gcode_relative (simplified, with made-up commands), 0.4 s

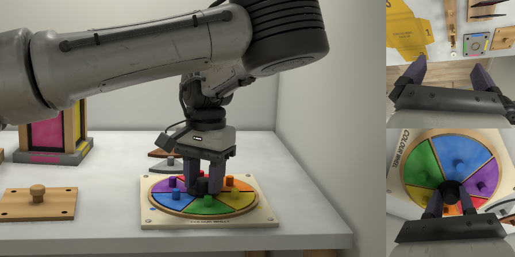R 233 -624 39, 0 0 -100, 79 62 0, 37. L 443 -68 288, 1 -2 -100, -52 -85 1, 94. Camera -666 -247 420, 89 -35 -28, -36 -93 3

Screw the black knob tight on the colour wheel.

T1 G91 G1 X0.0 Y-0.3 Z0.1 A0.0 B0.0 C0.0 S0.0
